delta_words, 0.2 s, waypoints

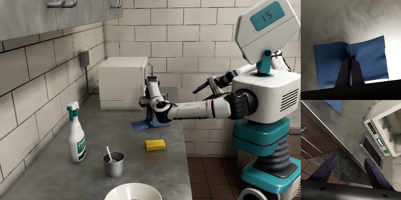R 294 545 1643, -71 62 31, -24 -64 73, 80. L -10 634 1475, -5 98 17, 95 -1 33, 6. Camera 650, 0 32 95, 100 1 0

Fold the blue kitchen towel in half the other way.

R right 0 L down 3 near 1 tipaway 0 close 6
